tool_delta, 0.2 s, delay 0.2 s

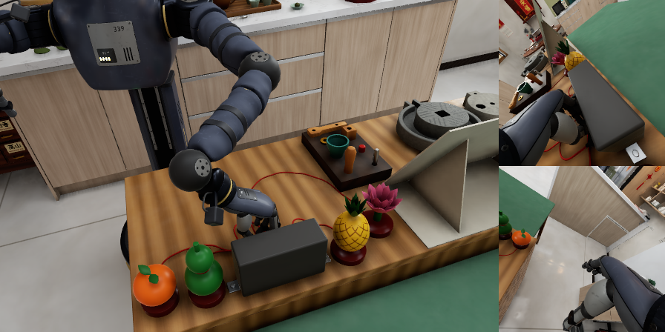R -480 330 552, 0 100 0, 1 0 -100, 96, tips 15 -12 123, 21 106 124, 4 106 125, -13 107 122, -28 104 102. L -19 586 478, 2 100 -8, -96 0 -27, 8, tips 15 -36 124, 21 -59 125, 4 -58 126, -12 -53 121, -28 -54 109. Base. Camera 629, -4 63 78, 100 7 0

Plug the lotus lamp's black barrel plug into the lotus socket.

R500501501500500500500 L508500501500500500492t506459476i499523489m500514493r500501501l500500500 B500500500
